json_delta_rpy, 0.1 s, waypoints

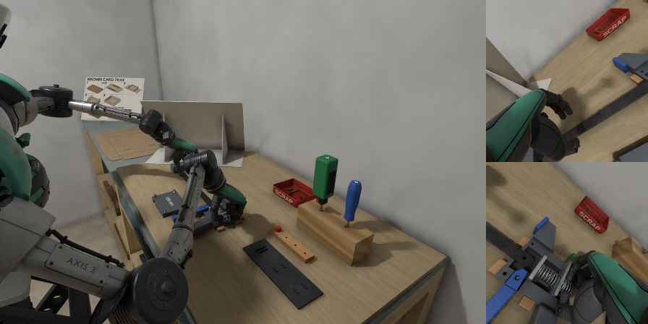R 516 -27 25, -13 0 -99, 99 2 -13, 9, tips 18 29 107, 18 63 108, 7 44 65, -10 42 58, -22 41 52. L 515 247 72, 1 0 -100, -100 1 -1, 40, tips 15 -19 124, 24 -74 126, 6 -74 126, -10 -40 66, -21 -39 60. Base. Camera 190 -629 508, 49 77 -40, 84 -53 0

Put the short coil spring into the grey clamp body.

{"right": {"position": {"x": -0.1, "y": 0.0, "z": -0.7}, "rotation": {"roll": 0.0, "pitch": 0.1, "yaw": -0.1}, "grip": 0.13, "thumb": {"thumb_x": 0.0, "thumb_y": -2.6, "thumb_z": 0.1}, "index": {"index_x": -0.1, "index_y": 2.0, "index_z": -0.1}, "middle": {"middle_x": 0.0, "middle_y": 0.0, "middle_z": -0.1}, "ring": {"ring_x": -0.3, "ring_y": -0.6, "ring_z": 0.7}, "little": {"little_x": 0.6, "little_y": -0.8, "little_z": 0.5}}, "left": {"position": {"x": -0.4, "y": -0.5, "z": 0.2}, "rotation": {"roll": 0.1, "pitch": -0.1, "yaw": -0.1}, "thumb": {"thumb_x": 0.2, "thumb_y": -0.8, "thumb_z": 0.3}, "index": {"index_x": 0.0, "index_y": -0.1, "index_z": 0.0}, "middle": {"middle_x": 0.0, "middle_y": -0.1, "middle_z": 0.0}, "ring": {"ring_x": -0.1, "ring_y": 0.2, "ring_z": -0.2}, "little": {"little_x": -0.1, "little_y": -1.0, "little_z": -1.4}}, "base": {"forward": -0.3, "left": -0.3, "turn_left": 0.0}}
